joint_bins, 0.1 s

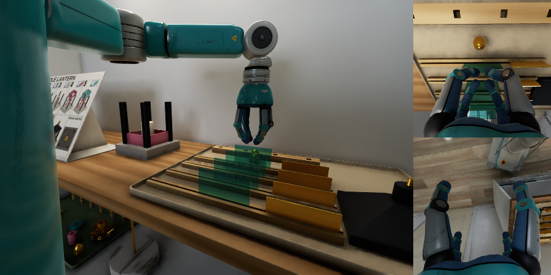R joints 108 78 -68 120 121 -99 10, 354 -246 1050, 0 0 -100, 50 86 0, 126, tips 0 -73 123, 72 0 123, 0 72 123, -72 0 123. L joints 80 72 -69 96 -84 89 19, 497 344 885, 0 0 -100, 92 -39 0, 18, tips 0 16 123, 15 0 123, 0 -16 123, -16 0 123. Torso joints 339. Base. Head 51 12. Camera 137 73 982, 61 76 -21, 78 -63 0

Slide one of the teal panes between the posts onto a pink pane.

128 128 128 128 128 128 128 255 128 128 128 128 128 128 128 128 128 128 128 128 126 127 127 128 125 126 129 19 128 127 128 127 128 128 128 129 128 128 128 128 128 128 128 128 128 128
